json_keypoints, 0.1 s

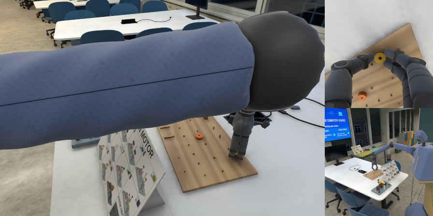R 796 -644 35, -3 0 -100, -98 -19 3, 24, tips 0 -23 177, 15 23 178, -15 23 178. Base. Camera 123 -710 650, 71 43 -56, 51 -86 -1
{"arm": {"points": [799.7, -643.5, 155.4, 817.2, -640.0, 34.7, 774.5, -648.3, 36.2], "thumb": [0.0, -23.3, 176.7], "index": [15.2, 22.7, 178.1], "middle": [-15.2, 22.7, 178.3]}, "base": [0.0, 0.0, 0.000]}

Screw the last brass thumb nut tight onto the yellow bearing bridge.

{"arm": {"points": [799.0, -642.5, 153.3, 808.7, -640.5, 32.9, 781.9, -645.7, 33.8], "thumb": [0.0, -21.4, 176.6], "index": [15.2, 20.7, 178.0], "middle": [-15.2, 20.5, 178.1]}, "base": [0.0, -0.1, 0.000]}
